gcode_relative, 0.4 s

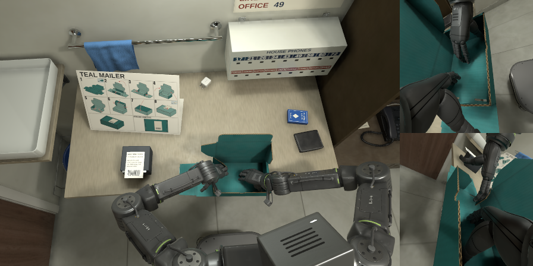R 377 -47 816, -1 -3 -100, 59 81 -3, 81, tips 13 -11 103, 18 89 104, 3 89 106, -11 90 102, -23 87 86. L 388 111 846, -20 28 -94, -54 77 35, 81, tips 13 31 89, 18 -110 90, 4 -111 91, -10 -111 88, -26 -105 71. Base. Camera 110 182 2052, 39 -2 -92, -7 -100 -1

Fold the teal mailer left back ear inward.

T1 G91 G1 X0.3 Y-0.4 Z-0.2
T2 G91 G1 X0.9 Y-0.1 Z-0.2 A-0.2 B-0.1 C-0.1 S80.6
